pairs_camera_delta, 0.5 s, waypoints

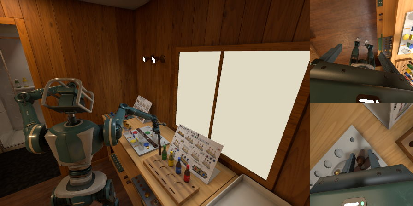R 47 338 1381, 26 90 34, 4 35 -94, 38. L -669 55 1192, 0 94 34, 99 -6 15, 110. Base. Camera 893, 0 -94 -34

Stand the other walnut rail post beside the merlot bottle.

R: position x=+0 y=-1 z=+0 grip=-38 | L: position x=+0 y=+0 z=+0 | base forward=+0 left=+0 turn_left=+0.0
